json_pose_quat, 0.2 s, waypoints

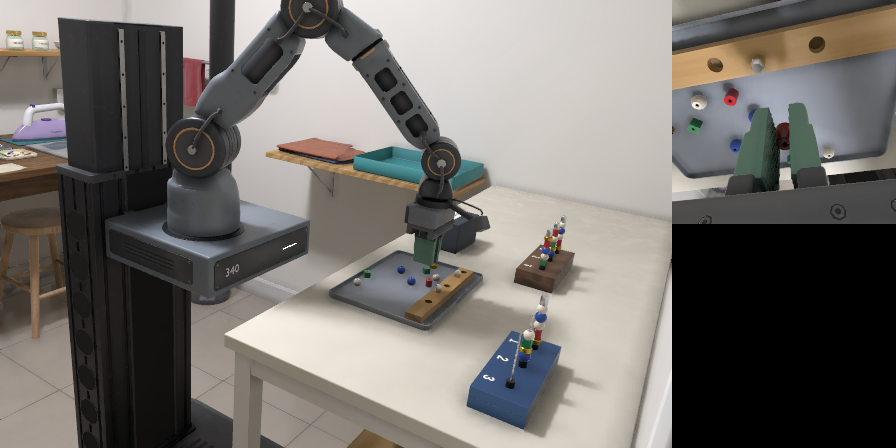R 452 188 91, -1 0 -100, -1 -100 0, 11. Base. Camera 829 -760 477, -50 81 -32, 84 54 8
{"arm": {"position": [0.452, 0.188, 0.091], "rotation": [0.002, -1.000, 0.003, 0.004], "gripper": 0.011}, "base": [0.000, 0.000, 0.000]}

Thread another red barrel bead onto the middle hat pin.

{"arm": {"position": [0.497, 0.158, 0.105], "rotation": [0.000, -1.000, 0.003, 0.003], "gripper": 0.008}}
